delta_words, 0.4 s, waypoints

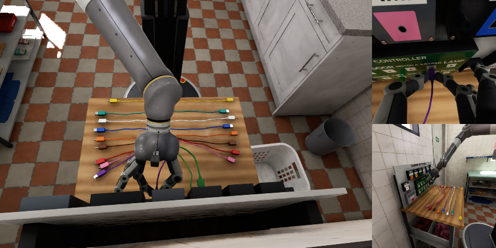R -19 608 118, -1 73 -68, -100 3 5, 9, tips 0 -22 175, 30 94 176, 0 10 177, -30 95 176. Camera 1565, 10 88 47, 99 -11 0

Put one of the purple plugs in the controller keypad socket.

R left 1 down 1 near 11 tipaway 0 close 9t500517494i500500500m500473486r500500500
